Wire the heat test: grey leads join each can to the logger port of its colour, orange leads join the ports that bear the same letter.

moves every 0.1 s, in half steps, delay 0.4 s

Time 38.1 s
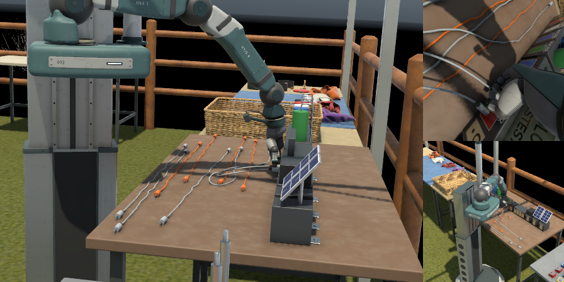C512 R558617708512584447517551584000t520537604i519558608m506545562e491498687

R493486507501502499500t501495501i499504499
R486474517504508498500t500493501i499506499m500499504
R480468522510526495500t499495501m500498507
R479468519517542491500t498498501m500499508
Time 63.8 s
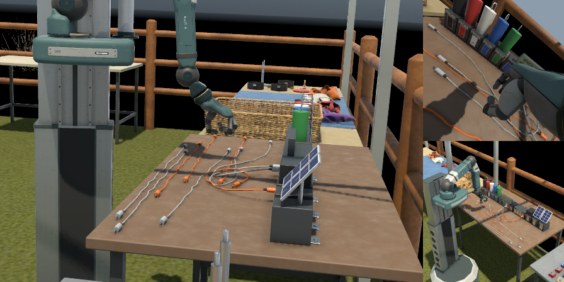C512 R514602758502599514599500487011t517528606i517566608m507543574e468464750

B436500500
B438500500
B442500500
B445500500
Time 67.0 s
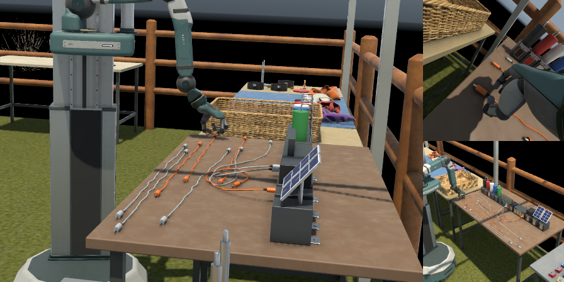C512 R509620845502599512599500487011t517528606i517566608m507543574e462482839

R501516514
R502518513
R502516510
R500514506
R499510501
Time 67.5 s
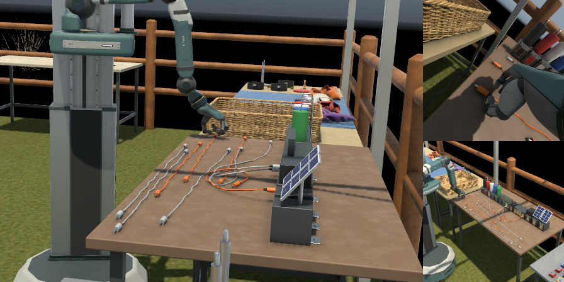C512 R510621847502599513599500486011t517528606i517566608m507543574e462483839

hold
R500502500500500500500
hold
Rt500505500i501495500
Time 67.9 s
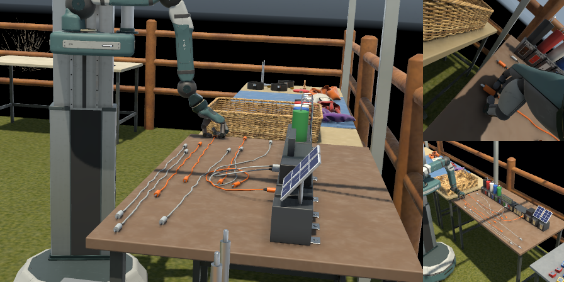C512 R510625849501599514599501486011t517528606i517566608m507543574e463487841

hold
Ri500495500
Ri500495500
Ri500495500
Ri500499500
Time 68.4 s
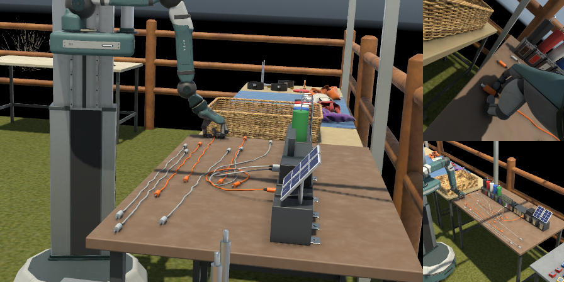C512 R510625849502599514599500486007t518531606i518563608m507543574e463487841

Rt501507496i502493496m500500499
Rt502516491i503486490m500500497
Rt503521487i504480486
Rm500500497
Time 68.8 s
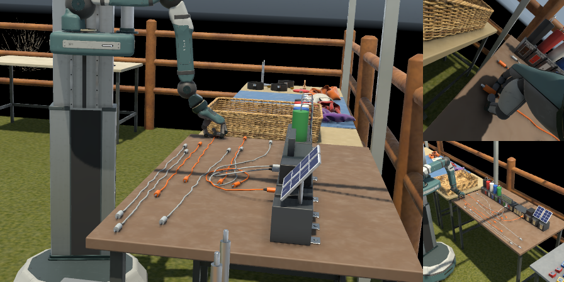C512 R510625849502599514599500486003t518533606i518558608m507543574e463487841

Rt503521488i504480487m500500497
Rm500500497
R500502500m500500497
Rt503521487m500500497
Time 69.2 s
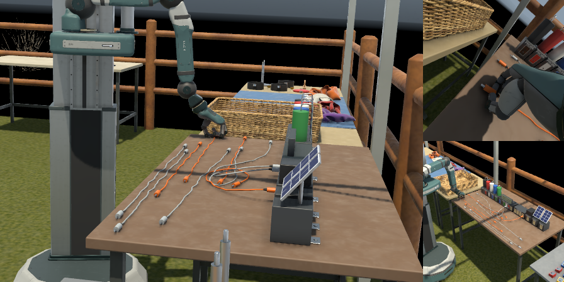C512 R510625849501599514599501486000t518536604i519556606m507543571e463487841

hold
R499498499i505480486m500500497
R499490499
R500474500
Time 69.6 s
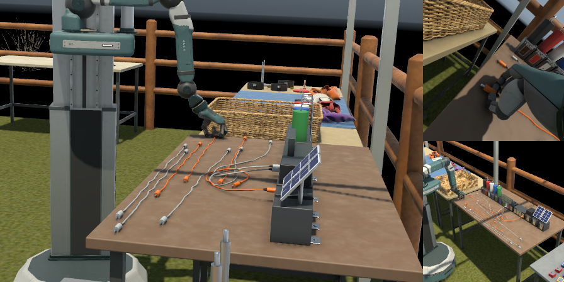C512 R510625849502599514599500486000t518536605i519556607m507543567e463487841

R498458496i505479485m500501499
R489448479501508501500
R481444455506516503500
R470448426507528504500
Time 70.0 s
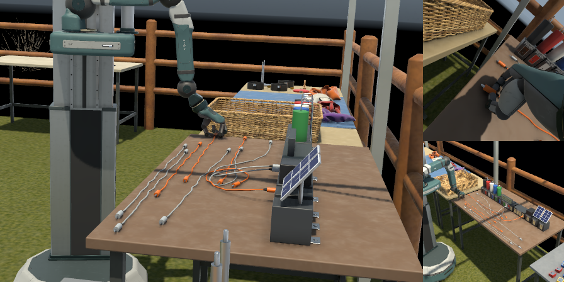C512 R510624849502599514599500486000t517536605i519556607m507543564e463486841

R463458402512538505500
R458466390514546505500
R455468384516550507500
R453470383517552508500
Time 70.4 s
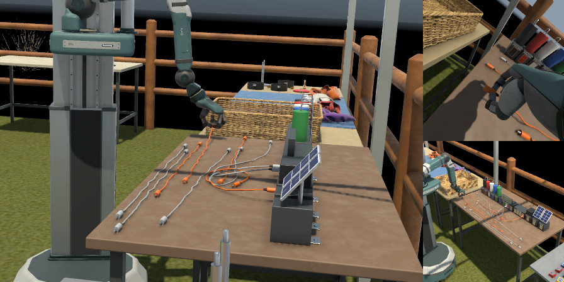C512 R507612842502599516597502478000t517536605i519556607m507544563e460476837

R452472384519554506500
R452472387519554504500
R455472390517554502500
R455472390517554502500
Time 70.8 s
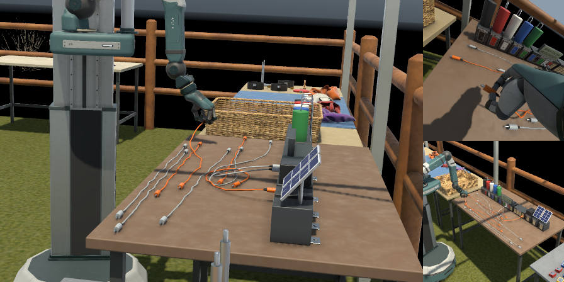C512 R498605819505596527584510446000t517536605i519556607m507544563e456466823

R454472391517554502500
R454472391517554502500
R454472388517556502500
R451472386516556501500
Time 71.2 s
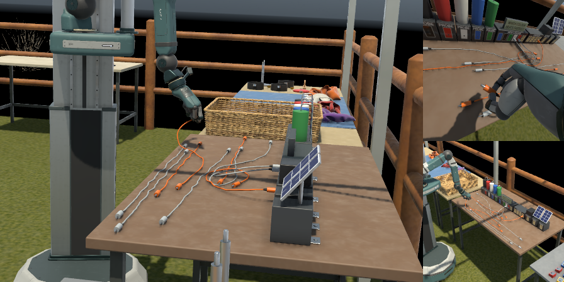C512 R490598796516592535555521419000t517536605i519556607m507544563e448459808

R449470384514554499500
R448470383514554499500
R449470384513552498500
R449470387510548498500
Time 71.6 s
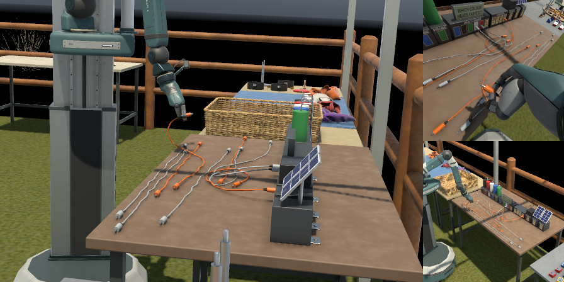C512 R481592773530587538518534408000t517536605i519556607m507544563e438453796

R452472396510540498500
R462478421506528500500
R475486447503518500500
R488494475
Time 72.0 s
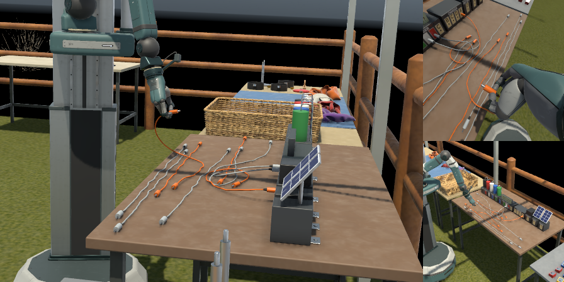C512 R471585749546583532481544412000t517536605i519556607m507544563e427450786

R494498492500502500500
hold
hold
R500500500
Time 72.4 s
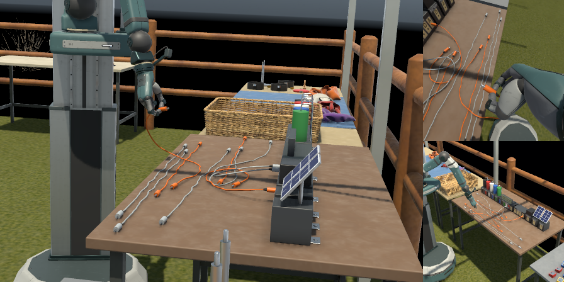C512 R465581734552582526465548419000t517536605i519556607m507544563e420449781

B504500501
B512500504
B521500507
B529500509
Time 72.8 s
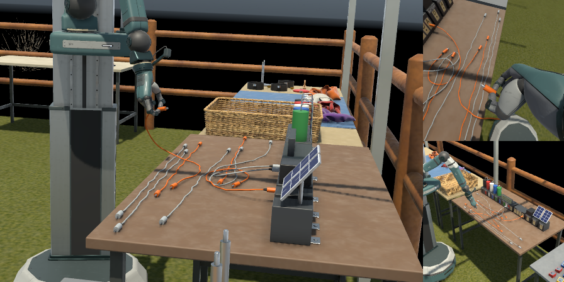C512 R465581733552582526465548419000t517536605i519556607m507544563e419449781

B537500511
B544501514
B550501517
B555501517
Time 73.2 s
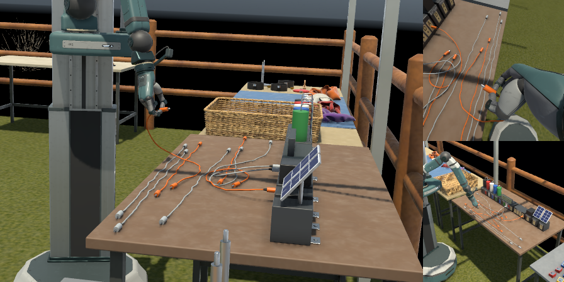C512 R467581728552582526466547419000t517536605i519556607m507544563e420449776

B561501518
B565501520
B567501520
B569501521
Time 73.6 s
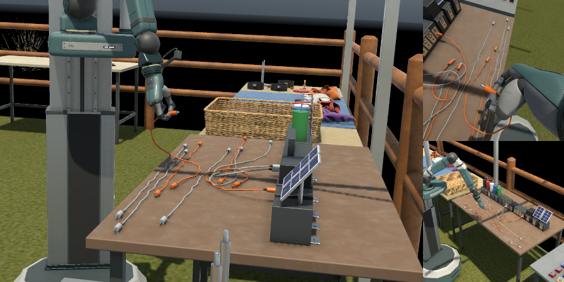C512 R475581713550582529470547417000t517536605i519556607m507544563e426449760

B570502522
B570502522
R501500501 B569501520
B566501519
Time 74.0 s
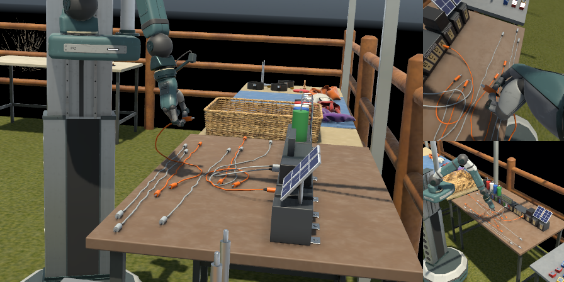C512 R488581690548582532475547416000t517536605i519556607m507544563e436449735

B562501520
B558501518
R499498501 B553501516
B547501515
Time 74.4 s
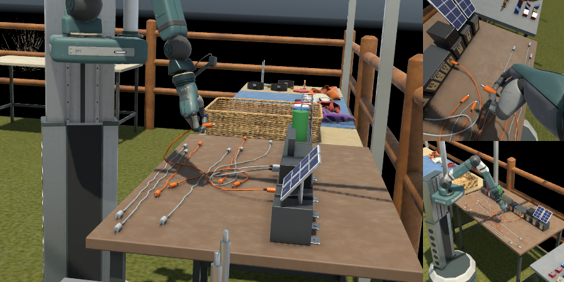C512 R503581668546582535481548414000t517536605i519556607m507544563e448449709

Rt504520488i505479484m500501500 B540501512
B533501509
B524501506
B516500504
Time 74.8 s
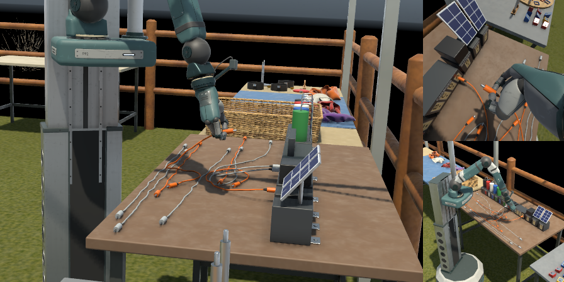C512 R517581651544582537485548413000t517536605i519556607m507544563e460449688

B508500501
hold
hold
hold
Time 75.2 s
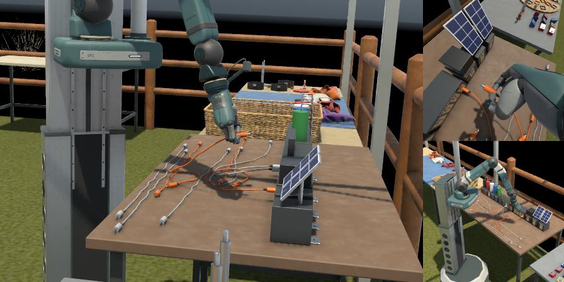C512 R525581642543582539488548413000t518536605i519556607m507545563e467449676

hold
hold
hold
R501516496
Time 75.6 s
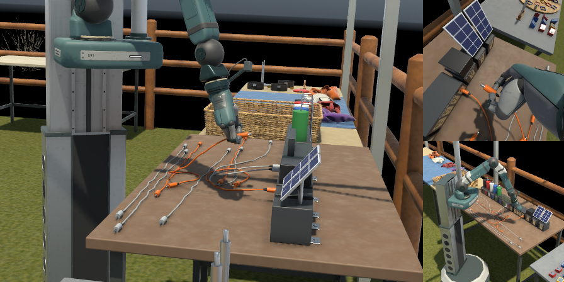C512 R525581641543582538488547413000t518536605i519556607m507545563e468449674

R504534490
R507552484500502500500
R508564480
R509580476500504500500
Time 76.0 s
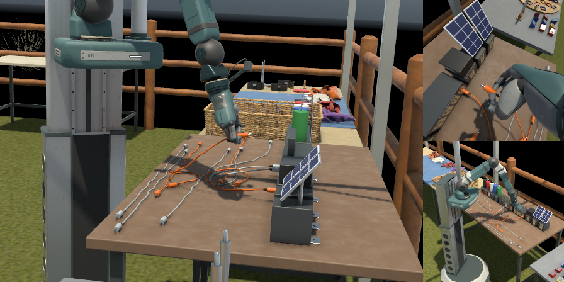C512 R525581641543582538488547413000t518536605i519556607m507545563e468449674

R509592470
R514602467499504499500
R523600467
R530576473
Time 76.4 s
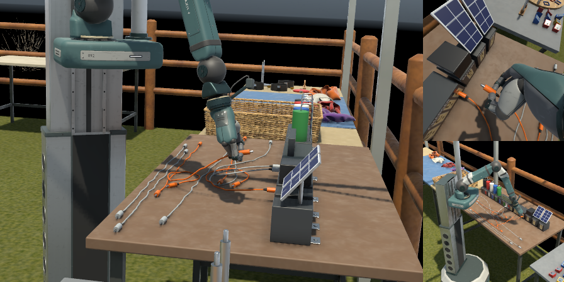C512 R527593637543582538487548413000t518536605i519556607m507545563e472458670

R535548480500498500500
R529524489
R520508494
R513502495499500499500
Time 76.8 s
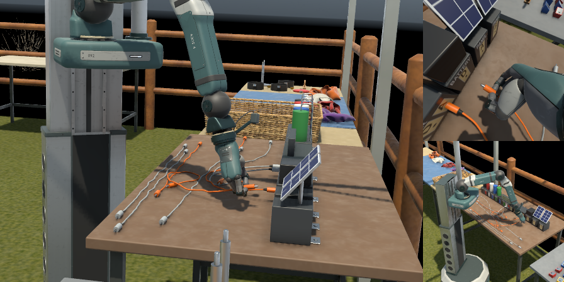C512 R531615631544582538485548413000t518536605i519556607m507545563e478479664

R507500498
R503500500
hold
hold
